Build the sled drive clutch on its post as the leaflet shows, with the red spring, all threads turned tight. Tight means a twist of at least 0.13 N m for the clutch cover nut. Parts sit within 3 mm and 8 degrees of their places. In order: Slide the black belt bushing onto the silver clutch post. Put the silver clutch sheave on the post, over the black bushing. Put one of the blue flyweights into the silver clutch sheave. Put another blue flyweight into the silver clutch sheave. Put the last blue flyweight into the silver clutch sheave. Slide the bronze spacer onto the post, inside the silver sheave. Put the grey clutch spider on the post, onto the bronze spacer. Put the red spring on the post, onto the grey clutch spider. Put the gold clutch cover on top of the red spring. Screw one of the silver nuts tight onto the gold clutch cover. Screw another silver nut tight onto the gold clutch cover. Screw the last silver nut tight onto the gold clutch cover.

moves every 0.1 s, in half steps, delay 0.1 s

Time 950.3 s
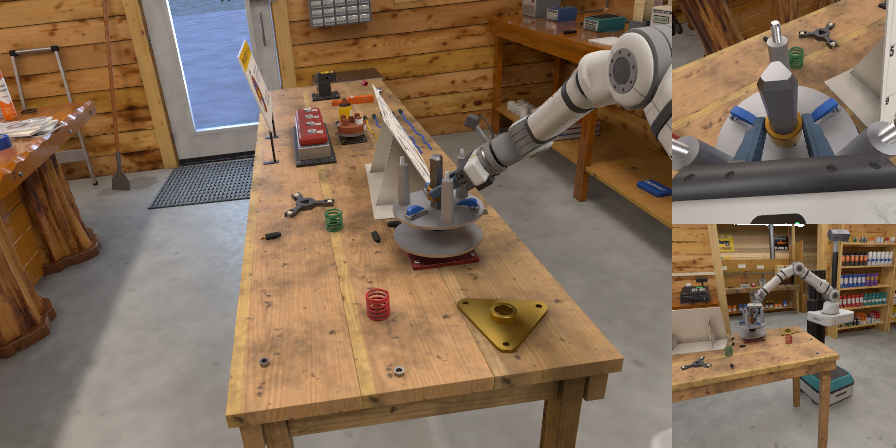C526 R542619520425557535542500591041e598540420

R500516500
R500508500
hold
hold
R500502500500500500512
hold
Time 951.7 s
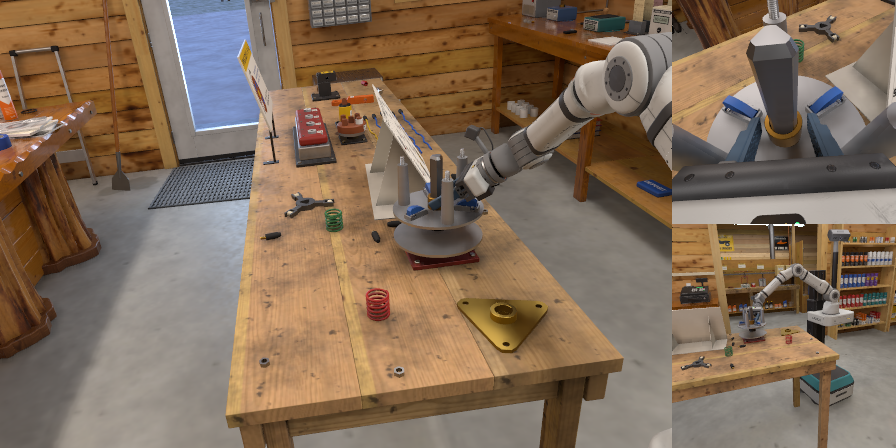C526 R542624520425557535542500591053e597542421

R515488493
R525480488
R534470482
R541456480499500497500
R544438479498502496500
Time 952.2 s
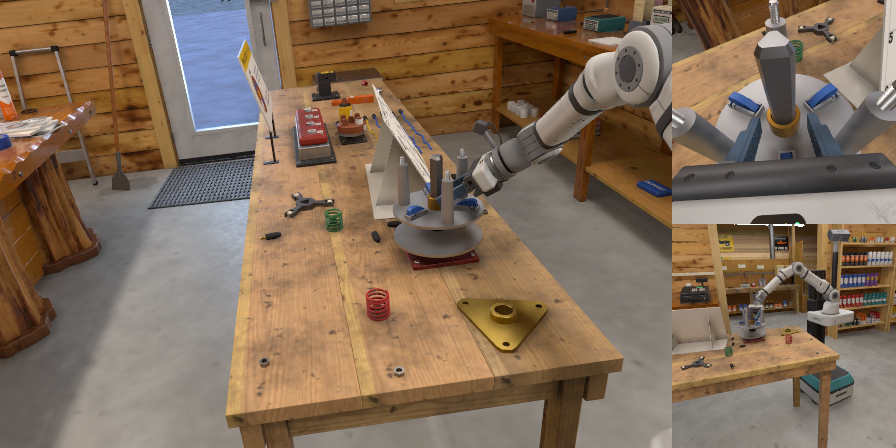C526 R547620517425557535542500591053e600538419

R542422481498504496500
R535406485497504493500
R525396488495506489500
R512392489494508488500
R503398485494508488500
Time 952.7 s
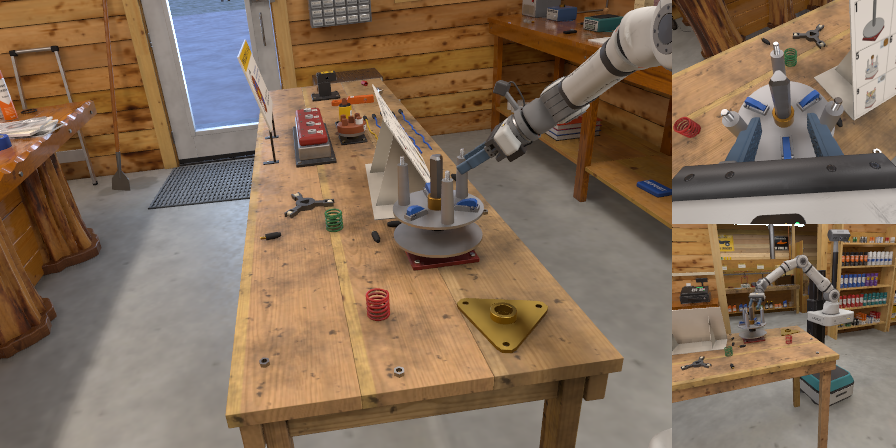C526 R557599513430561536546499589053e604525408

R498420474494506488500
R494448459492506487521
R490482440492504487500
R487512423492502487500
R483542408492502487500
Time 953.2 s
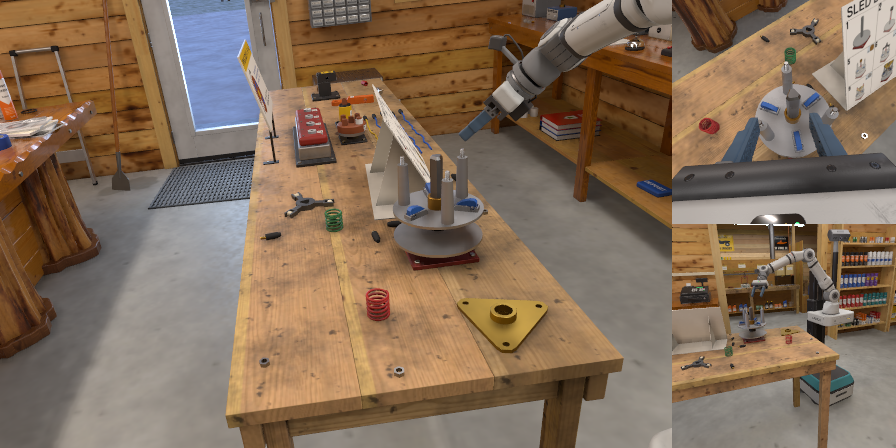C526 R557582504440571536551499586063e602514394

R481562397492500487500
R478574390492498487500
R479576389492496487500
R481576390492494487500
R480576392492494487500
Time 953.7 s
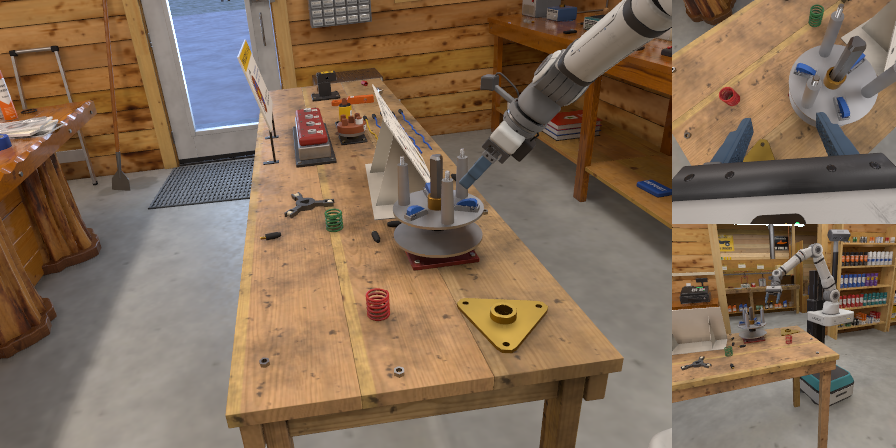C526 R552597478448579532551499586074e599506380

R481582397492494490500
R483586405494494491500
R487588420496496492500
R488584433495496494500
R491574450
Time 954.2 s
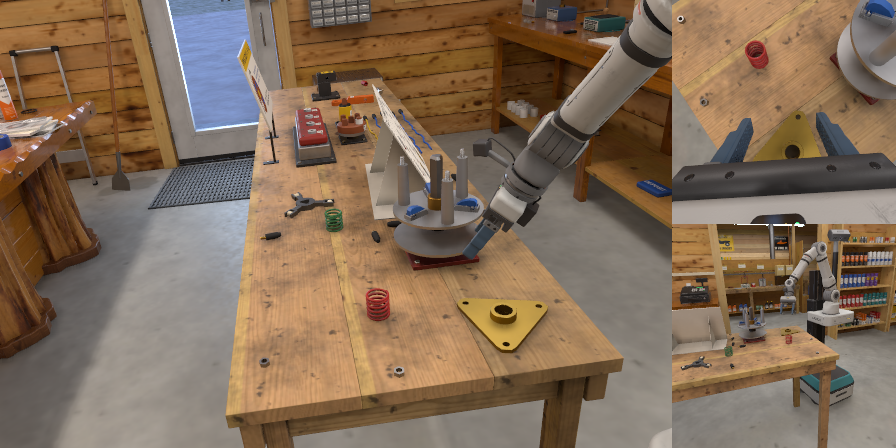C526 R548619453454585525547499588074e596504375

R493562464
R497544476
R497528486501500498500
R499514494
hold
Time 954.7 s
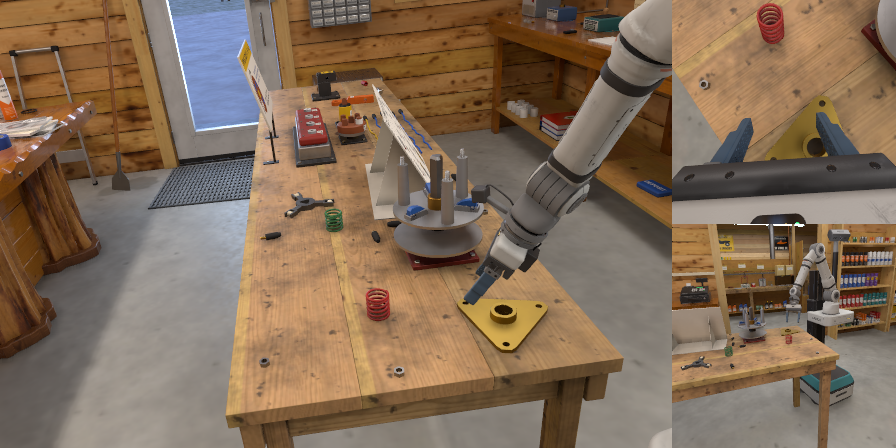C526 R546633444455586524546499589074e592507380

hold
hold
R497498498 B501500498
B504500497
B508500496
B513500495
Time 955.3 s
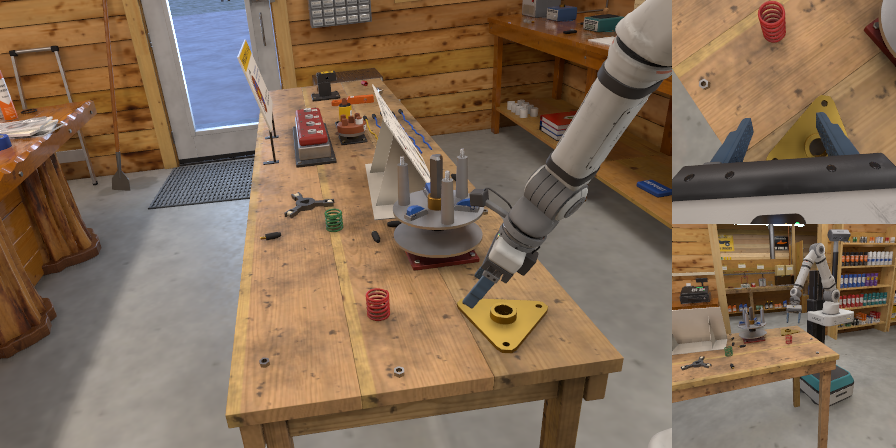C526 R546634444455586524546499589074e591507380

B518500495
B522500496
B526501496
B530501496
B535501494
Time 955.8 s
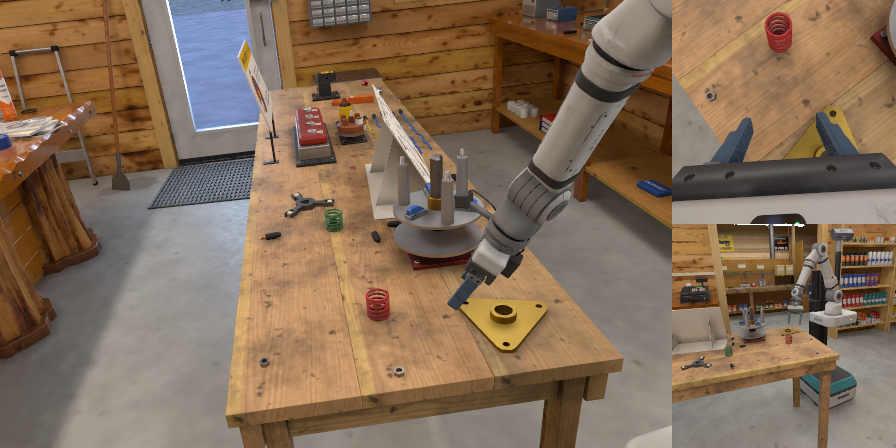C526 R538634443456586525548499588074e582507379

B539501492
B542501490
B545501488
B548501486
B552501484
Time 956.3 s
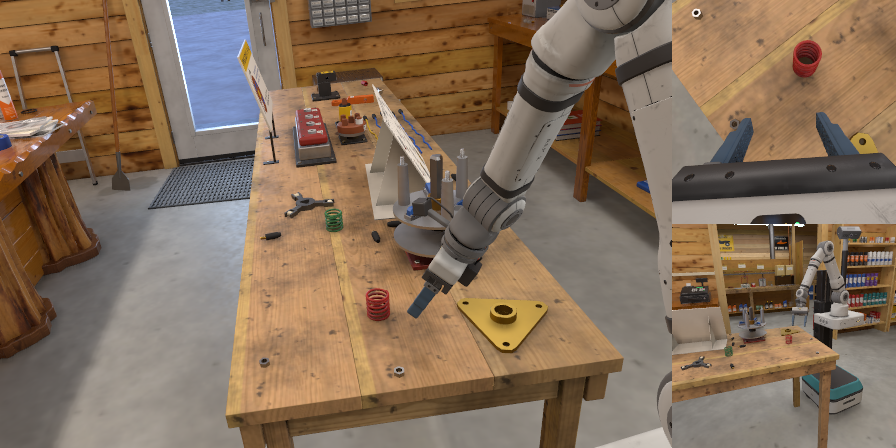C526 R520634440456586526549499587074e563507375

B554501482
B556501481
B558500479
B561500477
R500502500 B562499476
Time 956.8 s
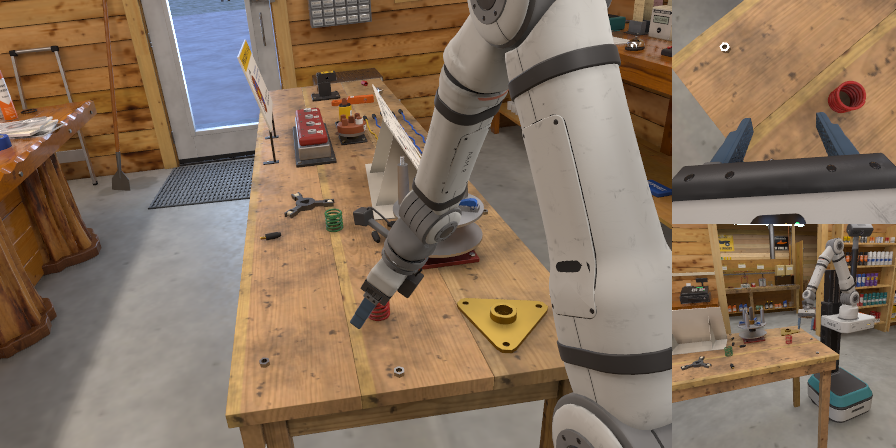C526 R496634436457586527552499586074e537507370

B563499475
B563498475
B563498476
B563498476
B563497477
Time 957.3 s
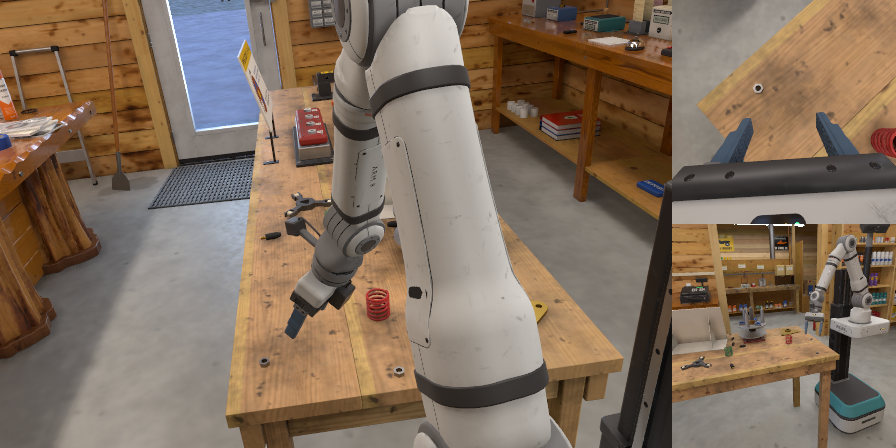C526 R469634434459586529556499583074e507507366

B563497477
B562497480
B560497482
R498500499 B558497483
B556497484
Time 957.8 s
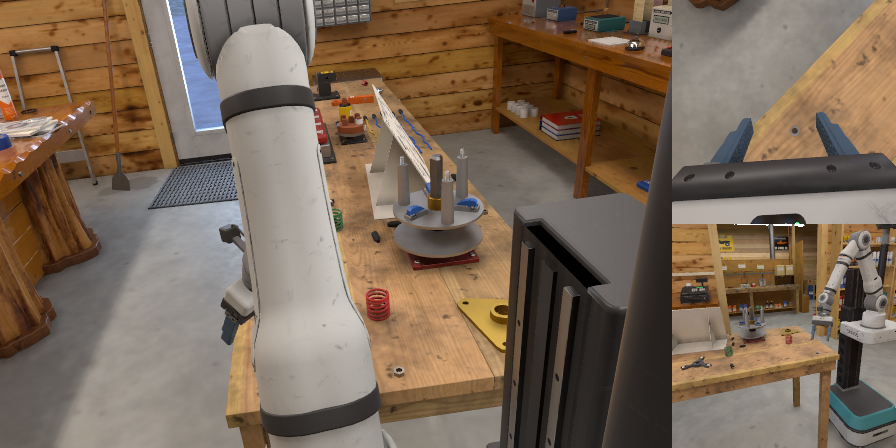C526 R444634433460586531561499580074e477507363

B554497487
B552497489
B549497491
B545497493
B541498495
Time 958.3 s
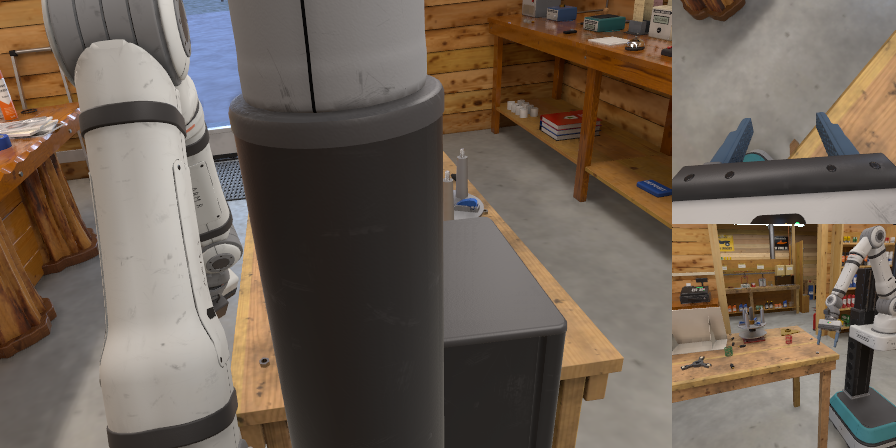C526 R422634434462586533565499576074e452507362

B538498498
B535498499
B531498499
B526498500
B521498501
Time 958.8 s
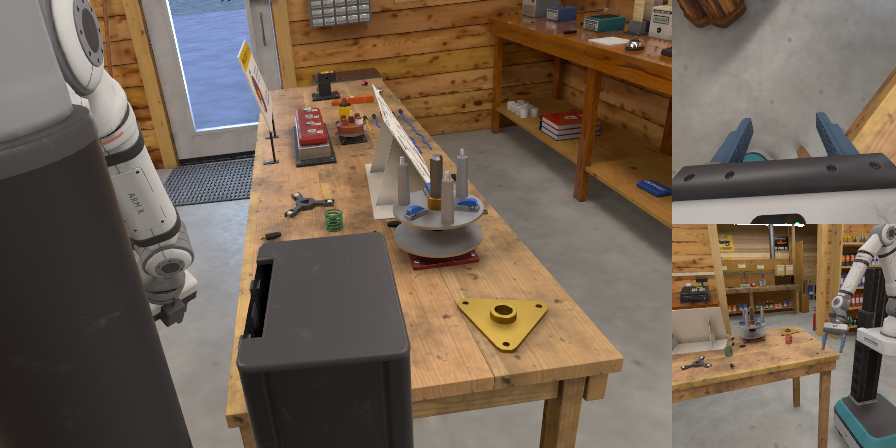C526 R406634435463586535567499574074e434507362

B517498501
B513498500
B509498500
hold
B502498497
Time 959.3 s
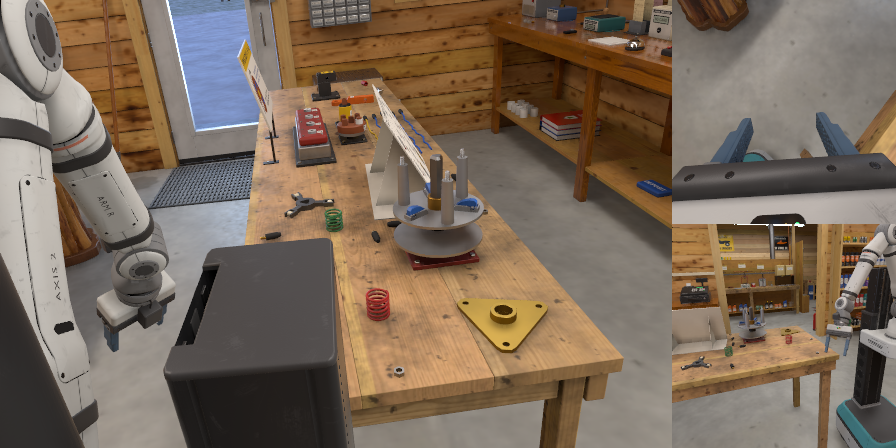C526 R398634435463586535567499574074e426507362

B505498491
B509498482
R497500501 B513498472
R502500501 B517498463
B521498455
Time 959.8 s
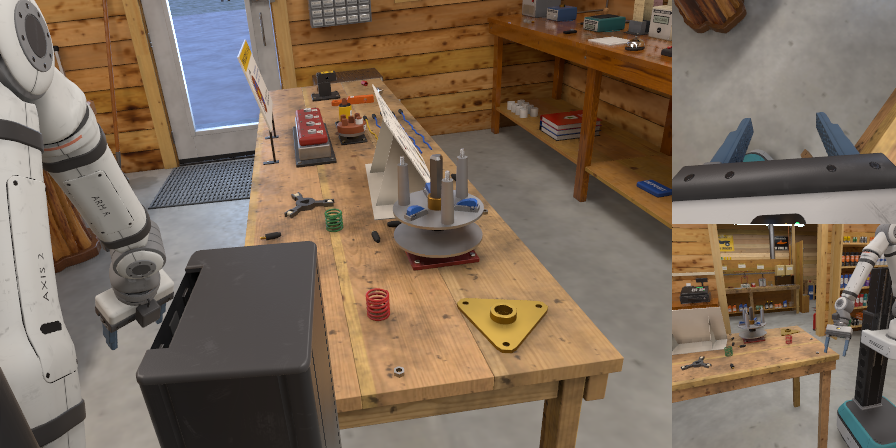C526 R398634437464586536570499572074e424507363

B525498450
R500500500 B529498443
B533498436
B535499430
R500500500 B537499422
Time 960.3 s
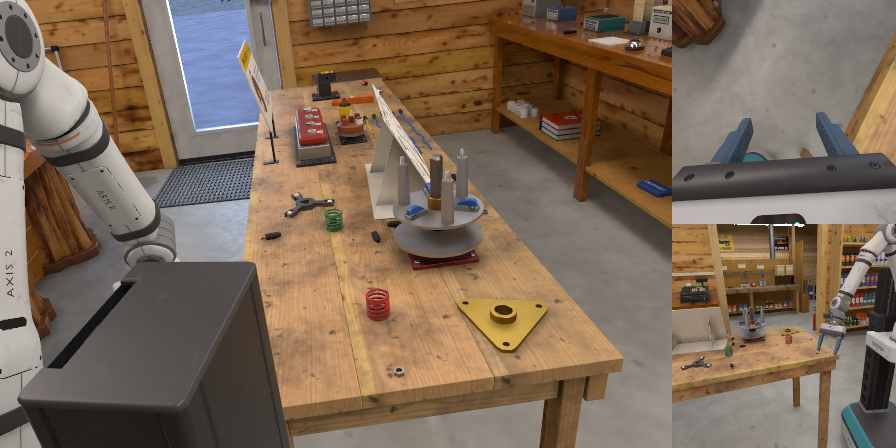C526 R405634445470586541580499560074e418507368

B540498413
R502500501 B542497405
B543498397
B545495391
R501502503 B548493388
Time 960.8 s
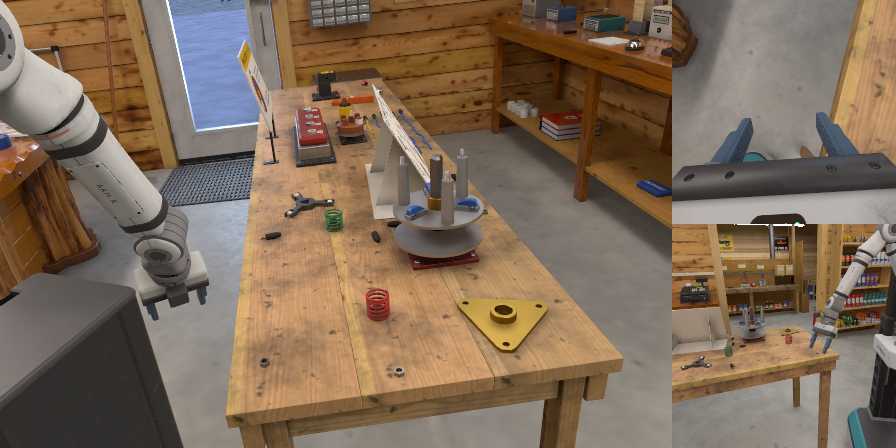C526 R416634452481586547592499539074e410507375

B546497390
B547495386
B550491387
B549495394
B548497392
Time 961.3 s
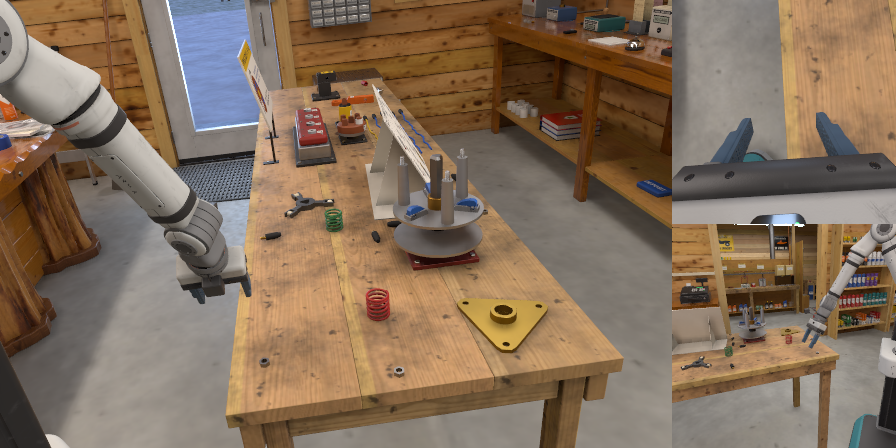C526 R436634460497586550600499508074e406507387

B552492392
B549496399
B545499400
B545494399
B541495404
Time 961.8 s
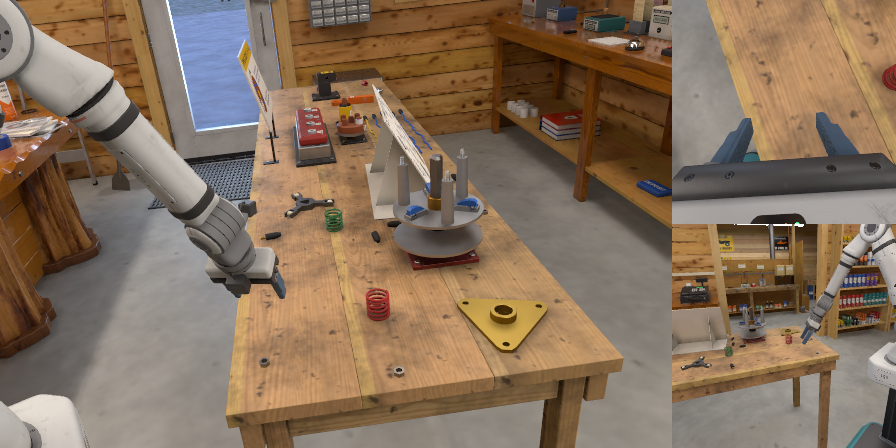C526 R454633457513586550597499477074e404507399

B536499410
B536494414
R506506509499500502500 B535493424
B530498434
R492492490 B528496438
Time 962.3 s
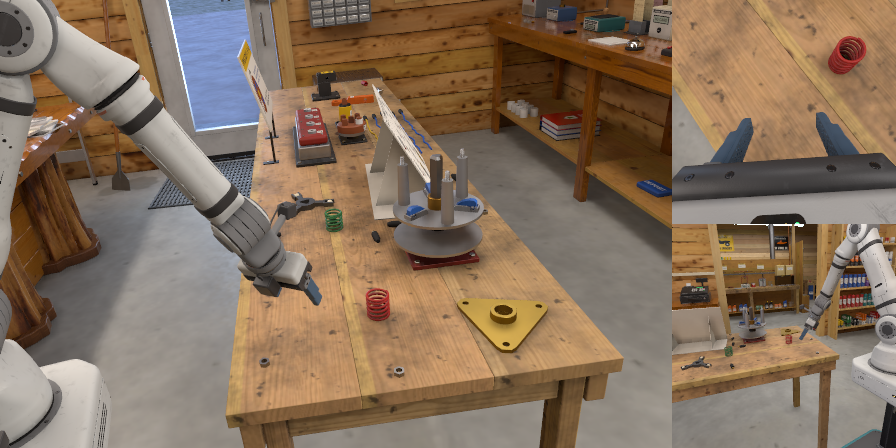C526 R471635454524587544588500452074e406507409

R502502504 B525494447
B519497457
R495494494 B516496463
B513495473
R504504505 B508496482
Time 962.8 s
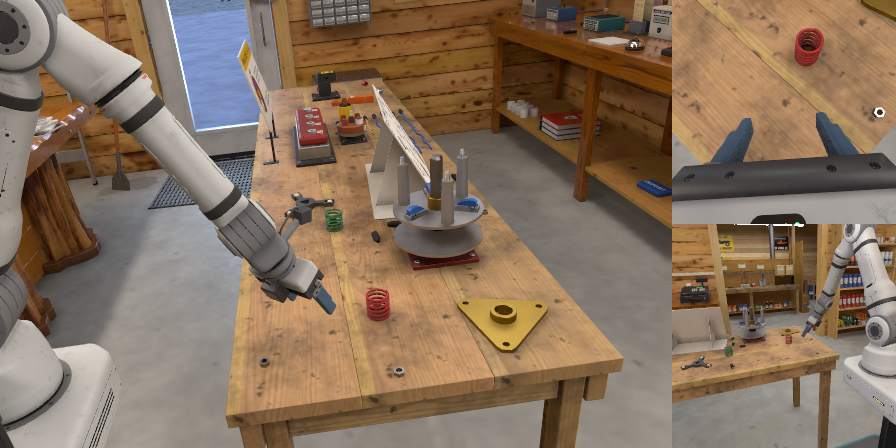C526 R478633446532586540579499438074e408507414

B504496490
R497498501
R501502503
hold
hold
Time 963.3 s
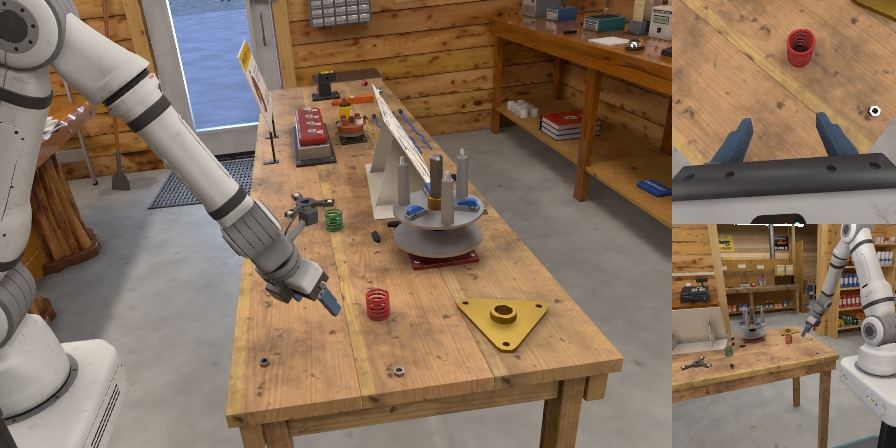C526 R480634446533586538577499436074e408507415

hold
hold
B500500500
B503500500
B508500501
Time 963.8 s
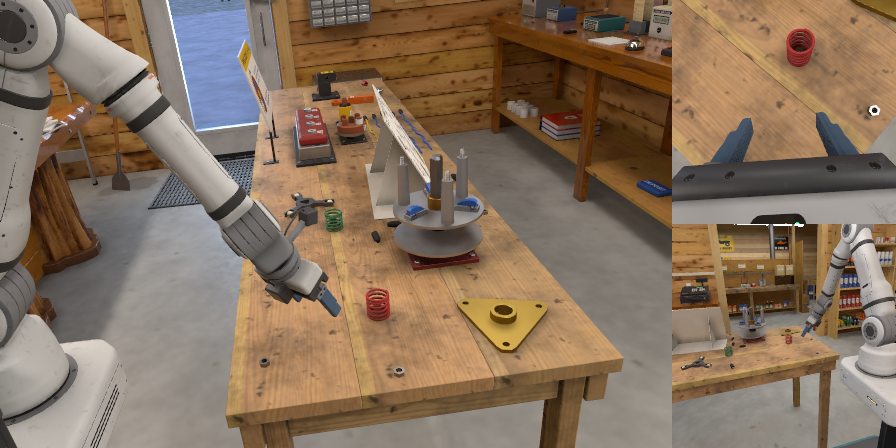C526 R480634446533586539577499436074e408507415

B513500501
B519500503
B524500504
B529501506
B534501507
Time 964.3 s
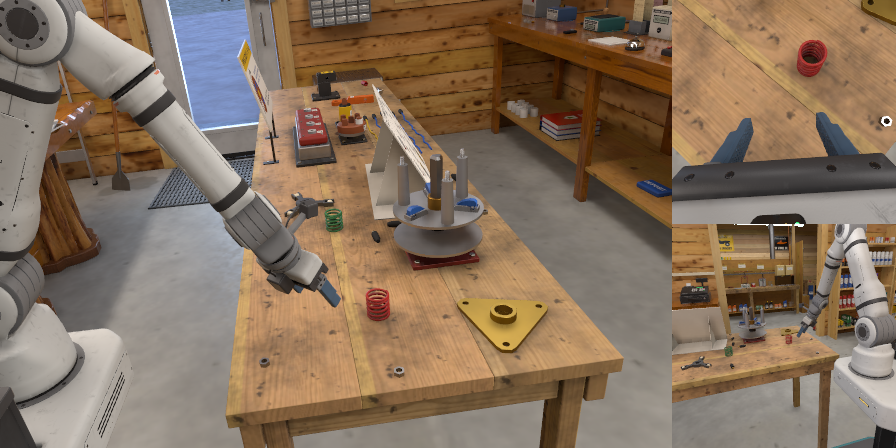C526 R480634454533586538577500436074e408507422

B538501508
B542502509
B546502511
B550502511
B553502511
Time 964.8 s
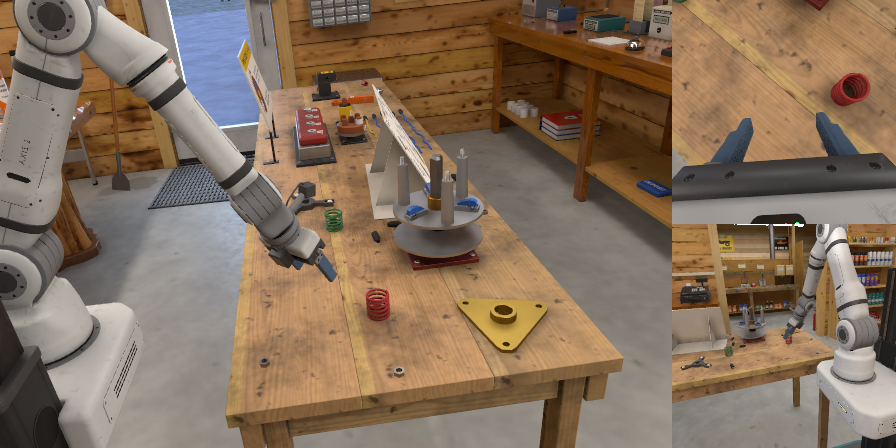C526 R478634476533586539577500436074e407507443

B556502511
B559502511
B560502511
B561502510
B562503509
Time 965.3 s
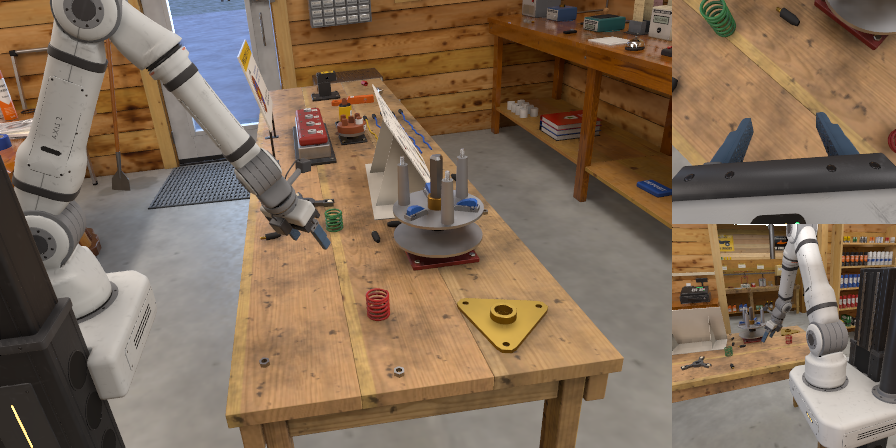C526 R475634508532586539578499438074e405507473

B563503508
B562502506
B561502504
B560502504
B559502503
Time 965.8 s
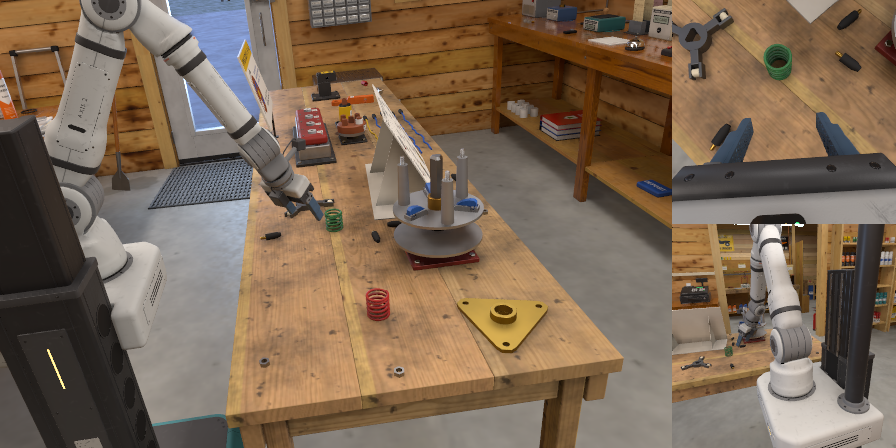C526 R471634543531586540580499440074e401507506

B557502501
B555502500
B552501500
B548501499
B544501499
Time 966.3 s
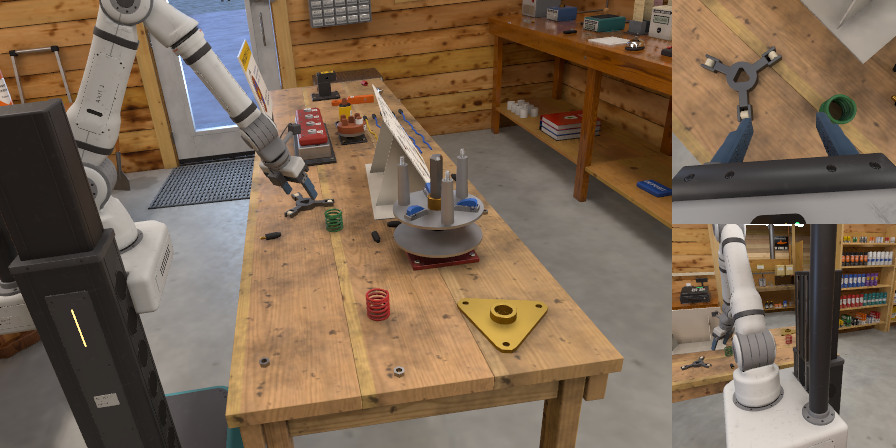C526 R467634573530586540580499441074e398507536

B540501500
B536501500
B531502500
B526502499
B520502498
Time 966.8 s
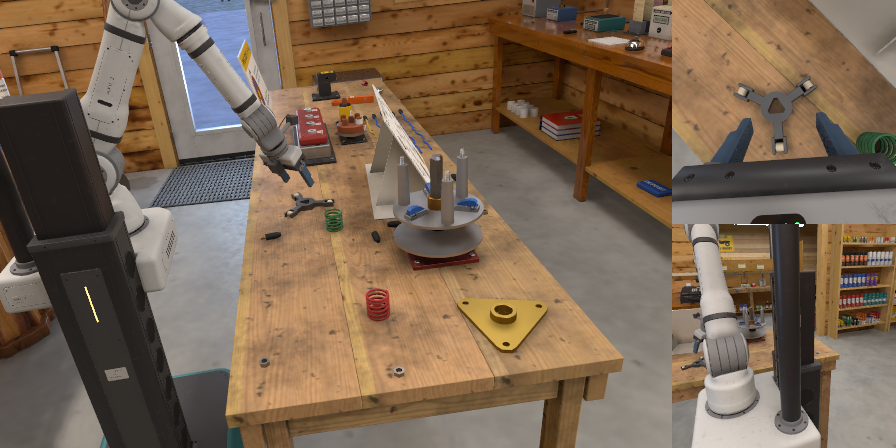C526 R465634593530586541581499442074e396507556

B515502497
B510502497
hold
hold
hold
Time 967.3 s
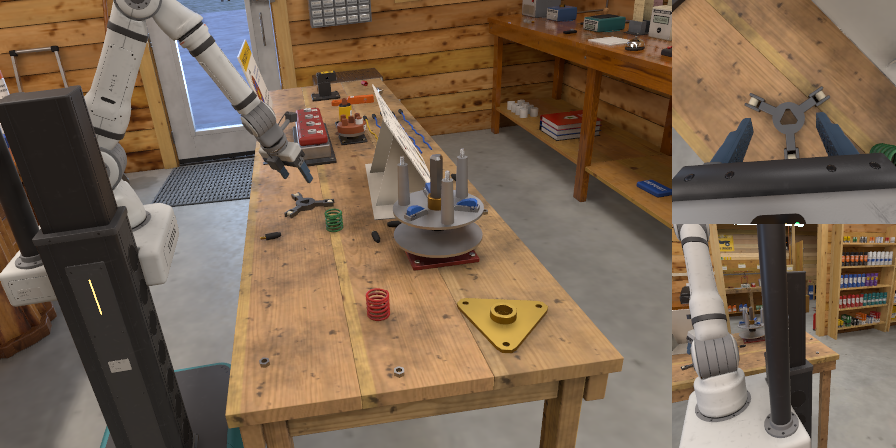C526 R464634599530586541581499442074e395507563

R498508496 B500500500
R497516493
R496524488
R495526487
R495528487
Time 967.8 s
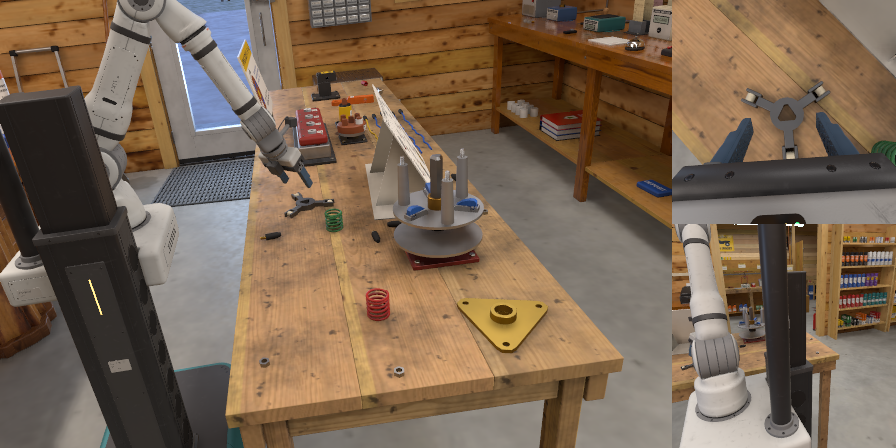C526 R464638597530586541581500442074e397508563

R496528485500498500500
R496526488
R497520491
R496510495
hold
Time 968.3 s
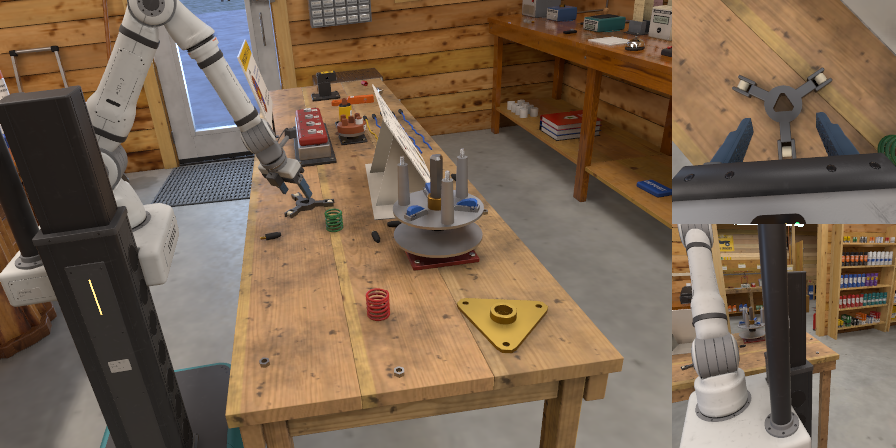C526 R463644594529586541582499442074e402511562

R500500500
hold
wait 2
R502504501
R504510505
R508520513
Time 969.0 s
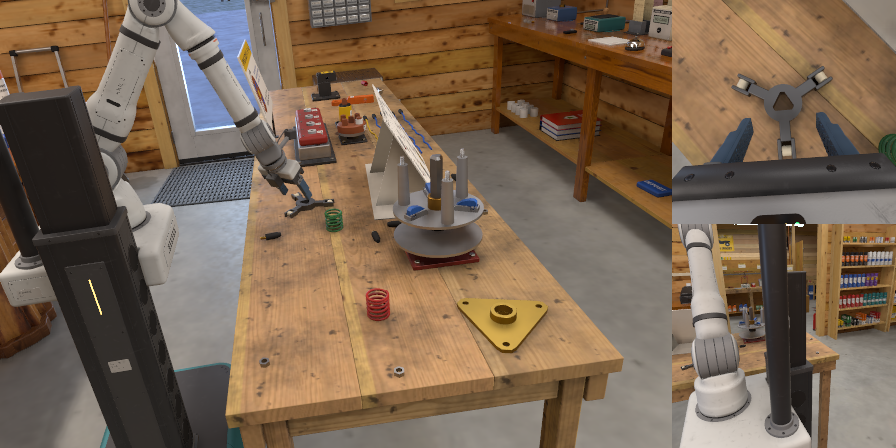C526 R463644594530586541582499442074e403512562

R510526517
R512532518
R515532517
R511528515
R508522513
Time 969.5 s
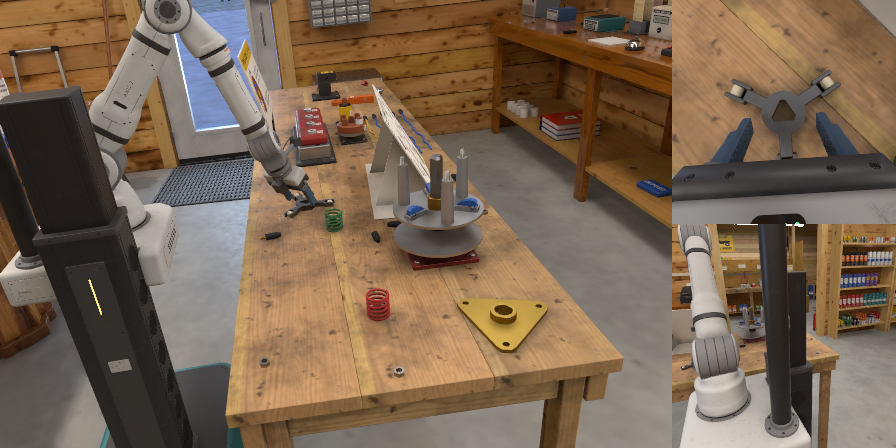C526 R465651598529586541582500442074e410517565

R505512506
R503506502
hold
R499500502
R499500502500500500460
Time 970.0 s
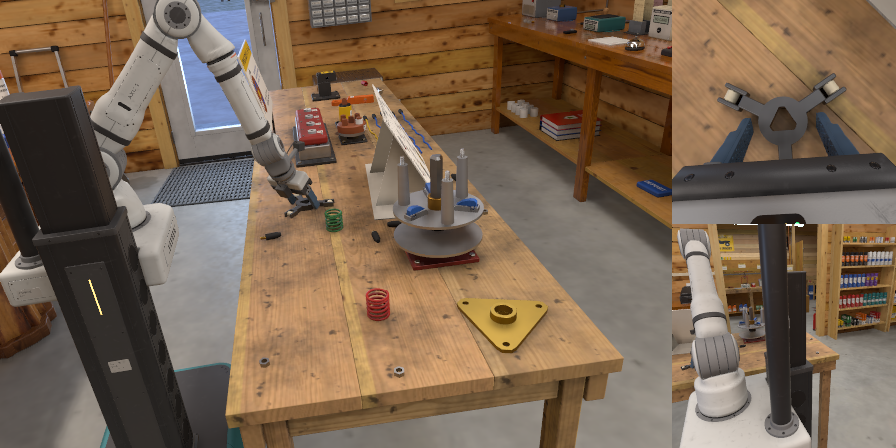C526 R467655600530586541582499442074e413519567

R500500500500500500460
R500500500500500500460
R500500500500500500460
R500500500500500500460
R500500500500500500490
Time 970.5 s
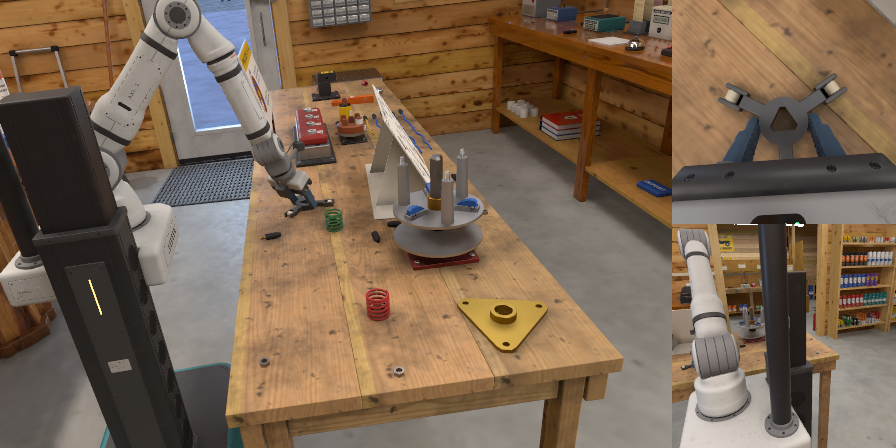C526 R467655600530586541582499442056e413519567

R500500500500500500490
R500500500500500500490
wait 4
R500496500
R500492500
R500482500
R501472498
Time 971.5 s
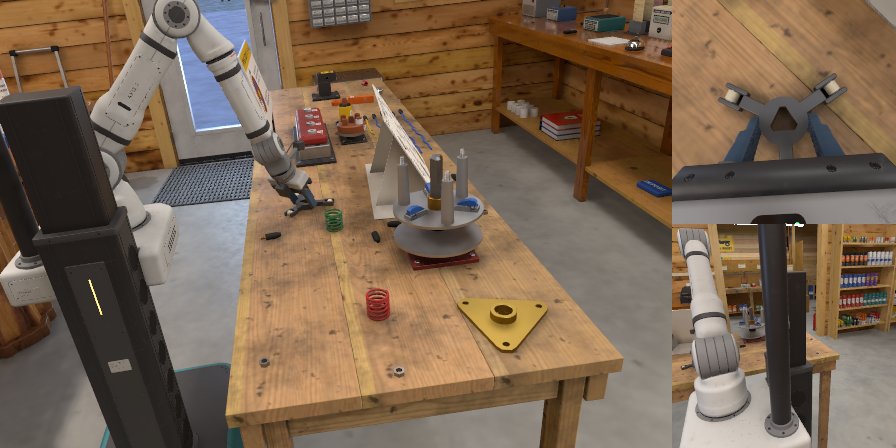C526 R467654600529586541582499442055e412519567

R502456497
R505438496
R509418494
R514404490
R517392485
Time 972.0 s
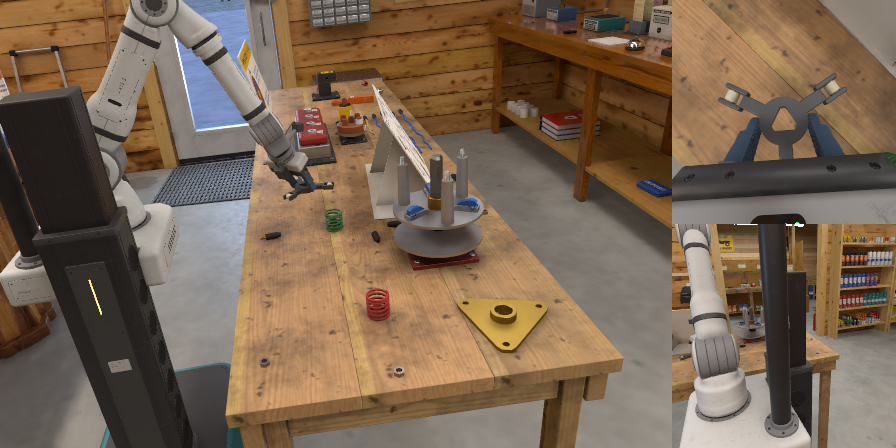C526 R468639599529586541582499442055e403512564

R520384485501502498500
R521380483
R526380479
R534384472500502500500
R540394467500504500500
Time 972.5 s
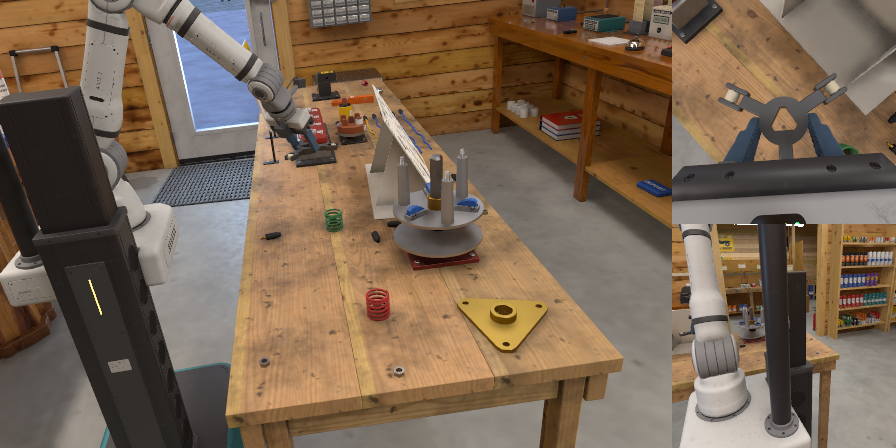C526 R474608594530586541581499442055e384502559

R548406458500508500500
R558416450500508500500
R571430439500510500500
R581442432500512500500
R587450424501514498500
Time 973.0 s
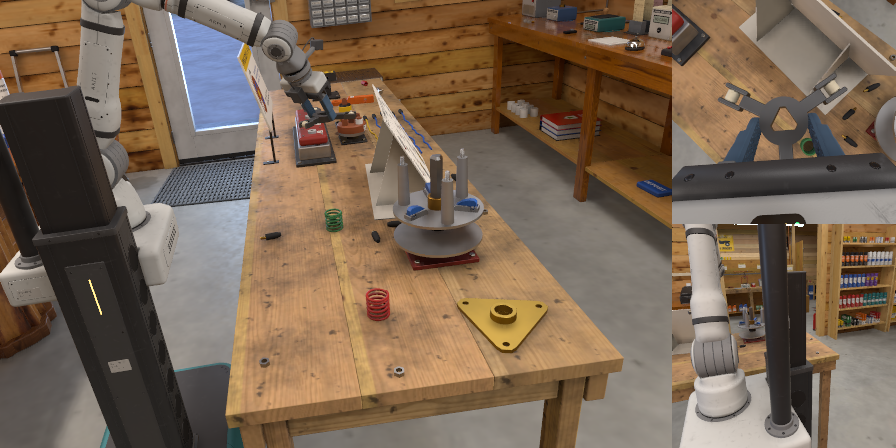C526 R488586581533586538577499436055e382502555

R587454419501514498500
R587456416500512500500
R587460416500512500500
R585470415501512498500
R582482416501512498500
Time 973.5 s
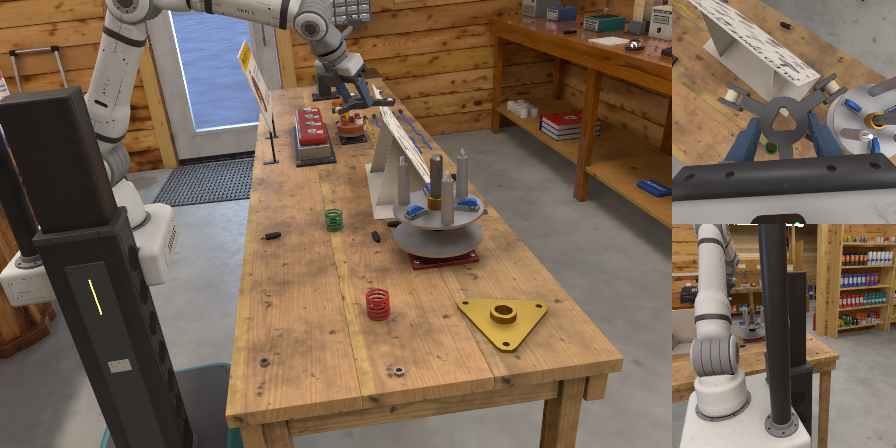C526 R511575560536586535569500428055e397508549

R581500415498510499500
R578518415498508499500
R575536416501508498500
R572546416501508498500
R566552422498508499500
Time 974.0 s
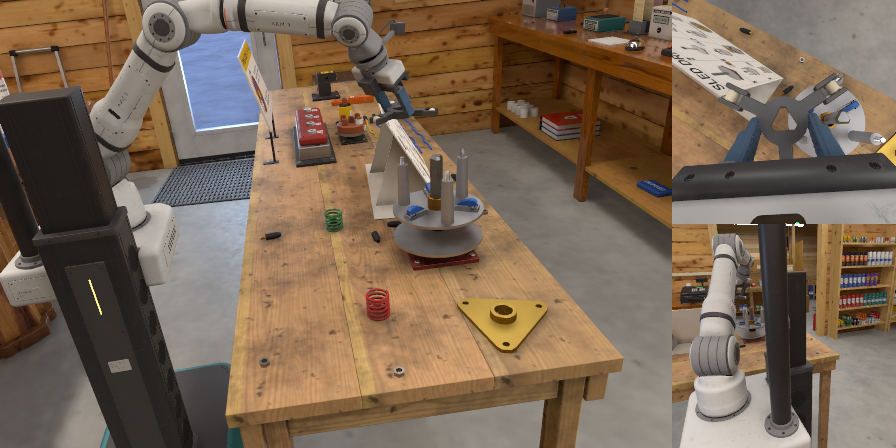C526 R531579538539586532563500422055e416522540

R558550430498508499500
R547542442
R538534456501504498500
R526524469
R516512480
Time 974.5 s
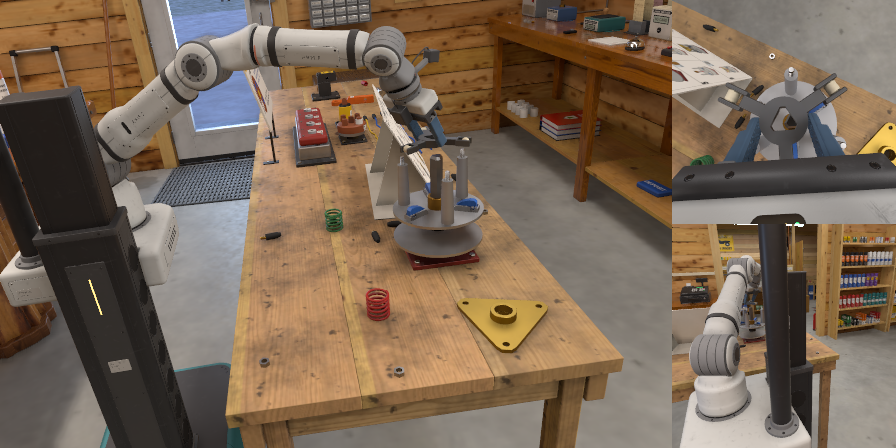C526 R545590523541586530559500419055e430541530

R507504490
hold
R499498502
hold
hold
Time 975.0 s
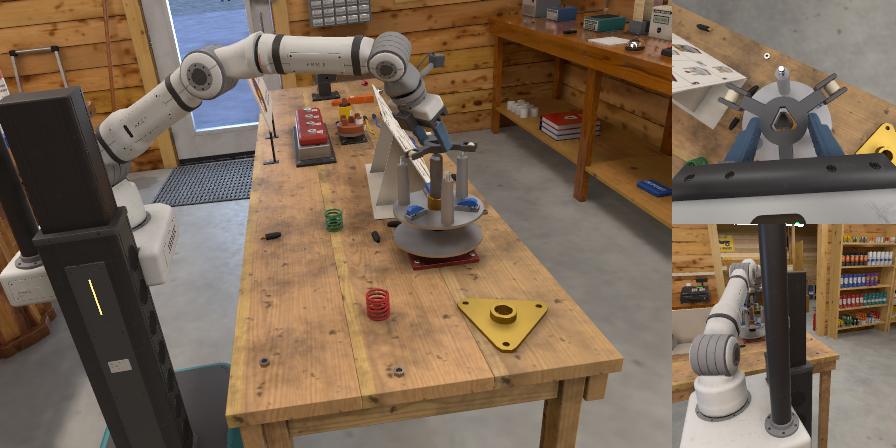C526 R546592521541586530559500419055e433546529

hold
R499500502500502500500
R499504502500504500500
R501508503498504499500
R499512502498504499500
R499518502
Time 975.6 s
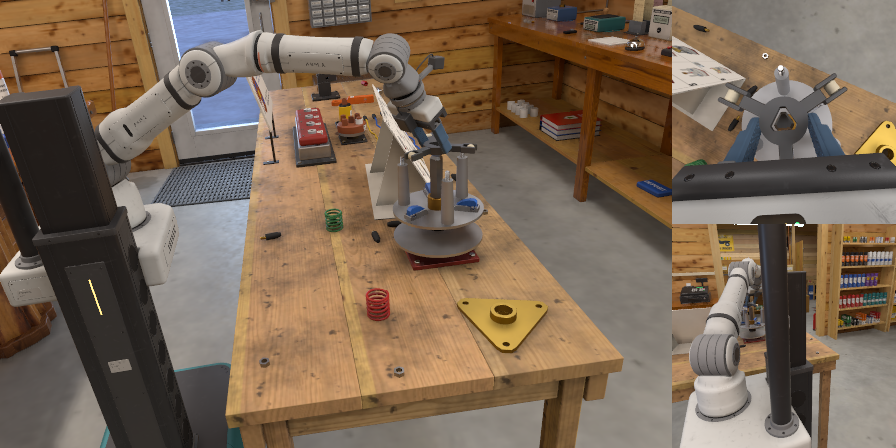C526 R546593521542586528557499418055e432544529

R499520502
R500524500
R500530500
R500540500
R500548500
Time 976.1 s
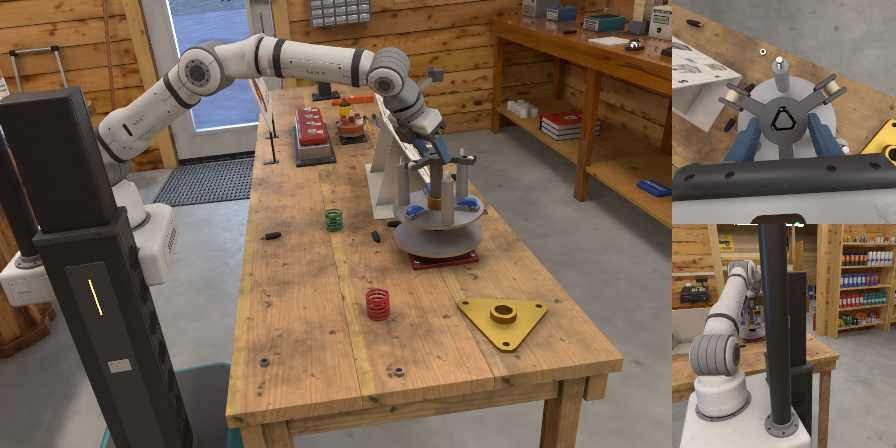C526 R546600521542586528556499417055e432544530

R499554502
R499556502
R500552500
R500546500
R500536500
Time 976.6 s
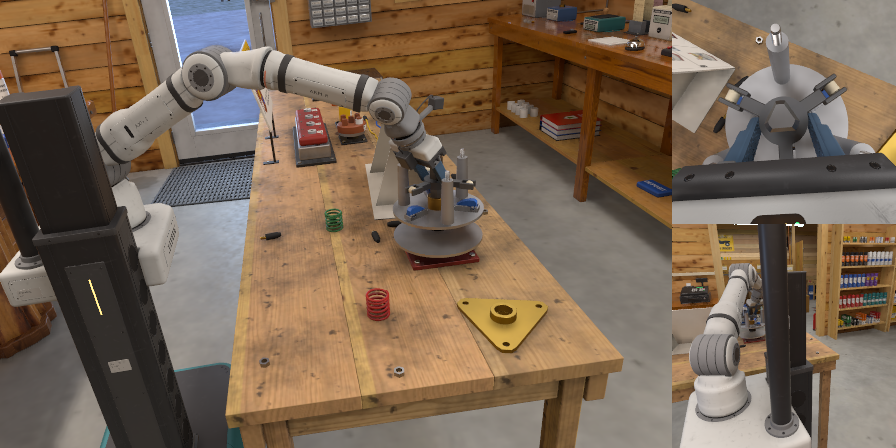C526 R546614521543586528556499417055e433546529

R499526502
R500512500
R500506500
hold
hold
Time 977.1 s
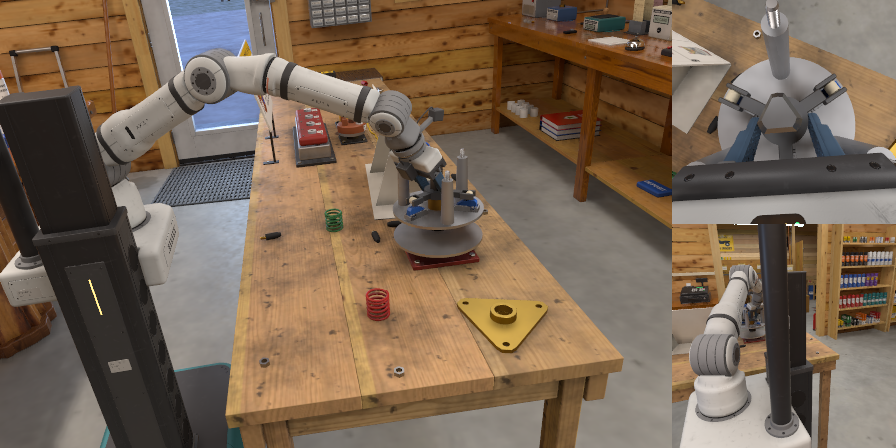C526 R546619521543586528556499417055e434548529

R500502500500500500512
hold
hold
hold
hold
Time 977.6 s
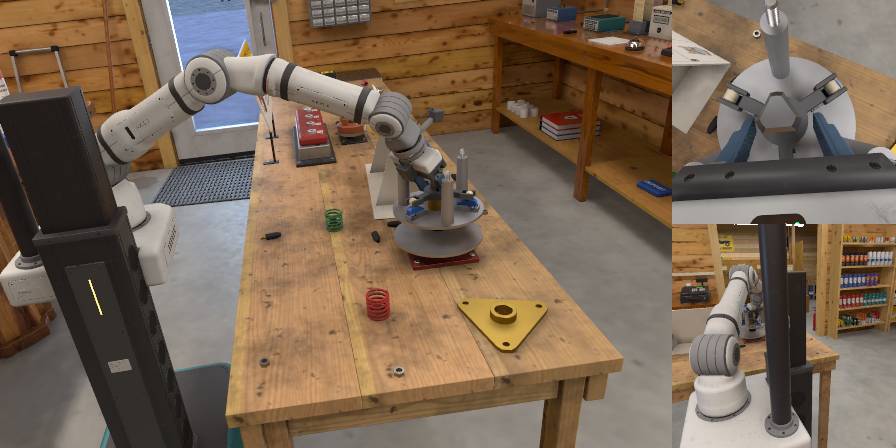C526 R546619521543586528556499417067e434548529

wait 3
R499496502
R497492498
R492482494
R487472491
R484452491
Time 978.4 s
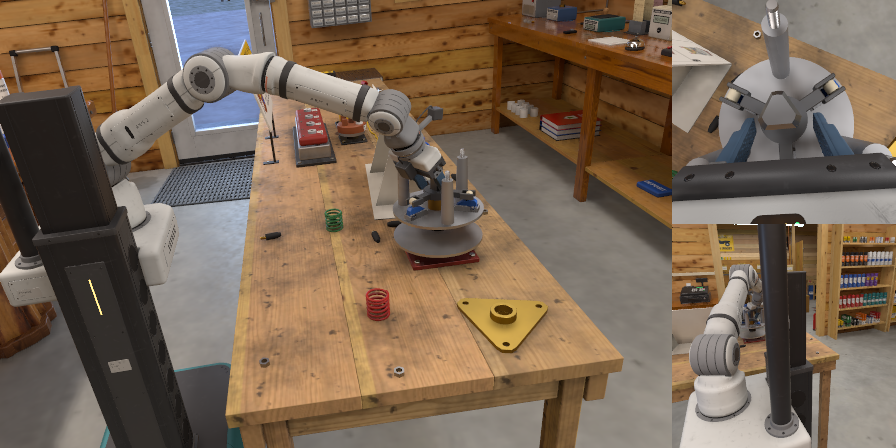C526 R546617521543586528556499417067e433547529

R484432489499500497500
R484410489499500494500
R485396490500500493500
R490384493498500492500
R493382500500500490500
